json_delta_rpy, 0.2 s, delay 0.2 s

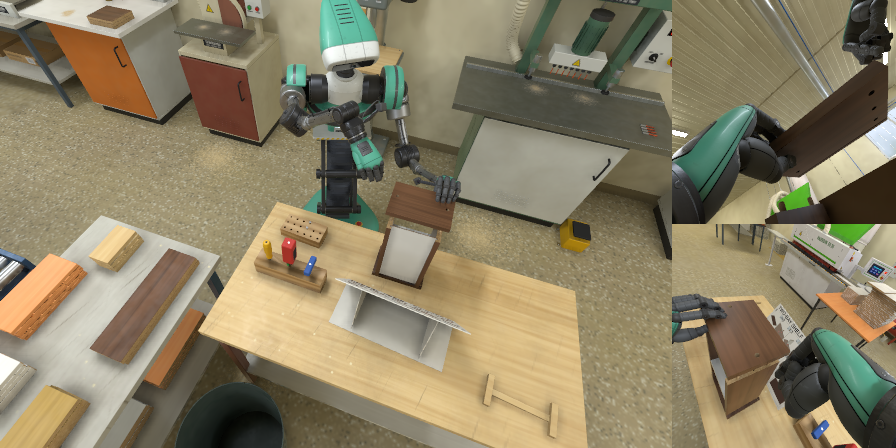R 640 79 450, 1 32 -95, 94 31 11, 0, tips 21 44 81, 17 48 125, 6 44 74, -10 40 66, -22 39 60. L 687 277 389, 94 -34 2, 5 6 -100, 9, tips 15 -32 124, 21 -57 125, 4 -57 125, -12 -55 121, -27 -54 108. Base. Camera 1395 -100 1209, -60 4 -80, 3 100 3

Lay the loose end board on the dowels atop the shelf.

{"left": {"position": {"x": 2.1, "y": 0.3, "z": -14.4}, "rotation": {"roll": 0.1, "pitch": 0.2, "yaw": 0.2}, "grip": 0.00}}
